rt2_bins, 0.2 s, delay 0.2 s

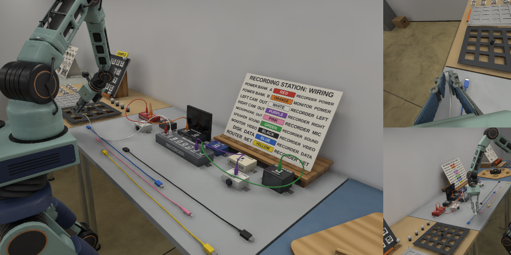R 278 465 115, -32 62 -71, 88 48 2, 12. Base. Camera -103 -822 533, 61 70 -37, 76 -64 3

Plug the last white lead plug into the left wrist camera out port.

0 145 115 140 111 113 172 255 128 128 128
